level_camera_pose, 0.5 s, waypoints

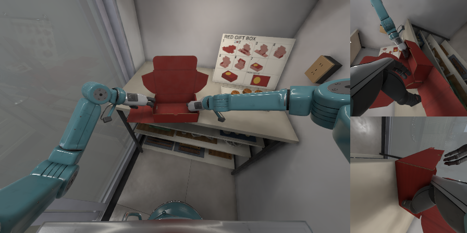R 114 476 483, 12 60 79, -98 22 -2, 4, tips 16 39 123, 21 58 124, 4 56 124. L -154 412 408, -1 86 52, -99 8 -15, 60, tips 15 -9 124, 22 -84 125, 4 -85 125. Base. Head 0 50. Camera 1304, 0 77 64, 100 0 0
R528619371512560579402522498004t500500500i500500500m500500500 L461603352499586552401508485060t500500500i500500500m500500500 B500500500 E500500

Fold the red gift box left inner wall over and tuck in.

R529621371513560579403523499000t503528487i499483493m501494497 L444614339529567568418554482060m500499500
